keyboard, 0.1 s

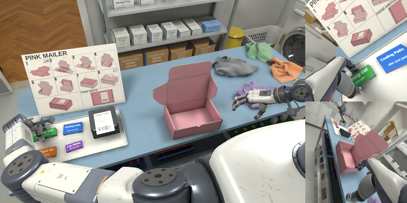R 399 692 579, -16 98 7, -89 -17 42, 80, tips 15 -1 124, 23 95 125, 6 95 125, -10 40 66, -21 39 59. L -486 815 548, 0 100 0, 34 0 -94, 40, tips 15 -15 124, 24 -70 125, 6 -70 125, -10 -40 66, -21 -39 59. Base. Camera 833, 1 74 68, 100 -1 0

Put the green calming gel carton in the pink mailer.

L> x4 index 0 1 0 middle 0 1 0
